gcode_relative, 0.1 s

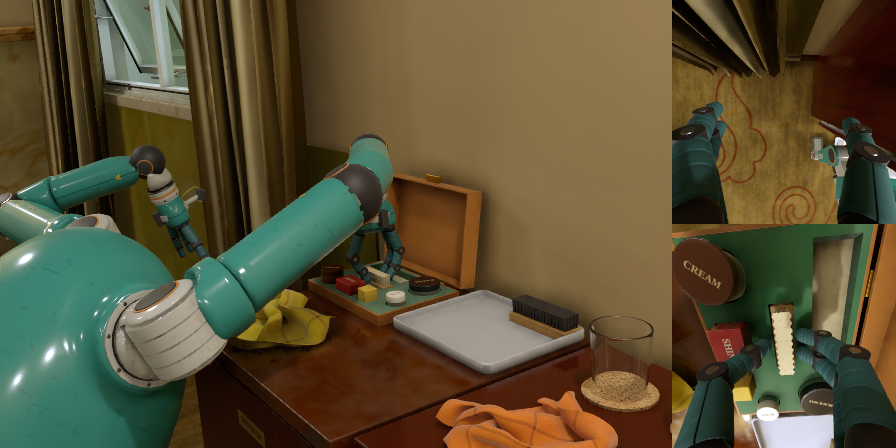R 593 61 42, 0 0 -100, 100 -1 0, 27, tips 0 -23 146, 12 21 147, -12 21 147. L 358 421 42, 33 0 -94, 1 -100 0, 126, tips 0 75 145, 12 -74 147, -12 -74 147. Base. Camera -139 -1131 520, 46 85 -26, 87 -50 -7

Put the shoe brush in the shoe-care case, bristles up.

T1 G91 G1 X0.0 Y0.0 Z4.5 A0.0 B0.0 C0.0 S26.8
